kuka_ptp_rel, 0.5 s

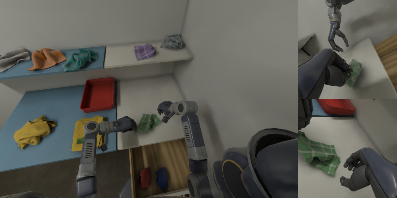R joints 7 2 -3 107 18 -77 -30, 447 -167 863, 0 0 -100, 89 46 0, 26, tips 15 26 124, 21 67 125, 4 67 125, -12 67 122, -28 70 109. L joints -1 2 5 85 67 -83 -90, 397 22 838, 9 -49 -86, -15 85 -50, 0, tips 13 -46 121, 22 -49 125, 4 -46 125, -13 -47 122, -28 -49 109. Torso joints 636. Base. Head -10 52. Camera 111 -18 1490, 60 -10 -79, -17 -98 0

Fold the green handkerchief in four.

R: PTP_REL {A1 -3.29, A2 9.65, A3 -3.33, A4 -12.52, A5 6.03, A6 -0.53, A7 -9.71}
R: GRIP(21.9)
R: SET_thumb({thumb_x 0.1, thumb_y 3.3, thumb_z 0.1})
R: SET_index({index_x 0.0, index_y -0.5, index_z -0.2})
R: SET_middle({middle_x 0.0, middle_y -1.1, middle_z -0.5})
L: GRIP(0.1)
